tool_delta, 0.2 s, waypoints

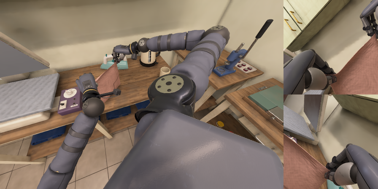R -172 371 554, -48 87 11, -84 -50 20, 0, tips 13 38 125, 23 48 125, 3 52 128, -12 47 122, -28 49 110. L -266 371 364, -35 70 62, 34 71 -62, 0, tips 15 -42 125, 19 -51 126, 4 -46 124, -12 -47 122, -28 -49 109. Camera 618, 0 80 60, 100 0 0

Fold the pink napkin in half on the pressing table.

R498508493500501498500t504527489i497490496m501489494l500500500 L501493494499498499500t502478490i501516494m500504498r500500500l500499500
